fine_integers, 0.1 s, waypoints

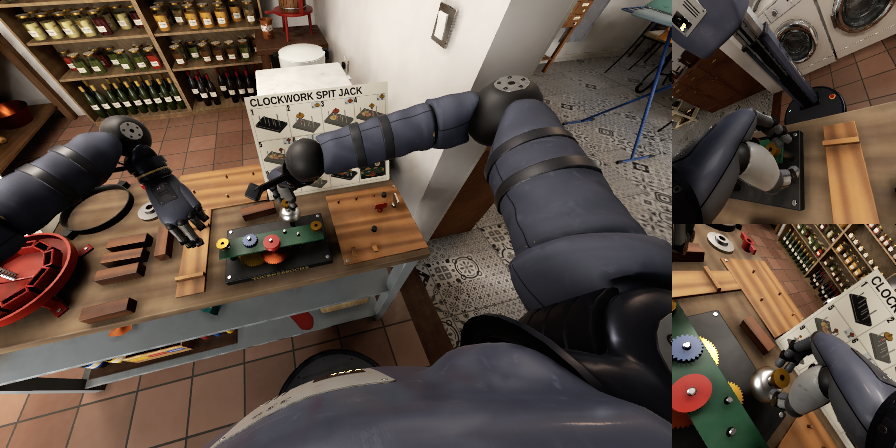R 536 -11 945, 0 -1 -100, 92 39 0, 31, tips 15 24 124, 24 70 126, 6 70 125, -10 41 60, -22 40 54. L 495 218 953, 0 -1 -100, 93 37 0, 34, tips 15 -22 124, 23 -71 126, 6 -71 125, -10 -40 66, -22 -40 59. Base. Camera 119 -21 1408, 55 -16 -82, -28 -96 0
53586,-1071,94474,17306,26167,-103,3116,1510,2355,12420,2423,6984,12563,638,6958,12508,-1023,4109,6025,-2214,3996,5412,49471,21819,95297,17664,25946,-106,3398,1532,-2212,12408,2317,-7100,12560,639,-7119,12503,-998,-4017,6599,-2162,-3956,5900,0,0,0

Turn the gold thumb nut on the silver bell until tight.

53682,-1082,94398,8726,30161,-29,3137,1520,2368,12421,2420,6992,12561,631,6895,12512,-1023,4009,6525,-2133,3973,5805,49483,21879,95248,17677,25961,-119,3407,1517,-2214,12407,2310,-7164,12572,641,-7113,12506,-1001,-3925,6545,-2095,-3964,5852,4,0,-1
